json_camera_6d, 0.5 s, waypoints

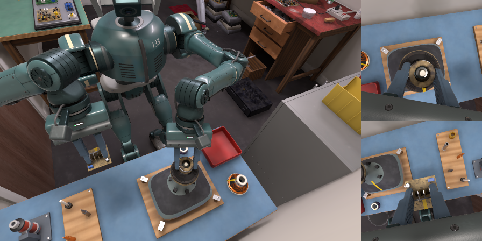R -201 81 455, 8 81 59, -90 31 -30, 27. L 15 120 533, -5 87 49, -100 -1 -9, 39. Base. Camera 763, 8 -58 -81
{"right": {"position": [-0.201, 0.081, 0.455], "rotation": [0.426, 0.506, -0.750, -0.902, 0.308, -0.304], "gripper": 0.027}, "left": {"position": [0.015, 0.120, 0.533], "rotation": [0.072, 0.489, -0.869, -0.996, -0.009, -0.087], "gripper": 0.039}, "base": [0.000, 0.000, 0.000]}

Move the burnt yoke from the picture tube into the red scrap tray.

{"right": {"position": [-0.202, 0.081, 0.455], "rotation": [0.423, 0.503, -0.754, -0.903, 0.306, -0.302], "gripper": 0.000}, "left": {"position": [0.030, 0.072, 0.483], "rotation": [0.162, 0.485, -0.860, -0.987, 0.073, -0.145], "gripper": 0.030}, "base": [0.000, 0.000, 0.000]}
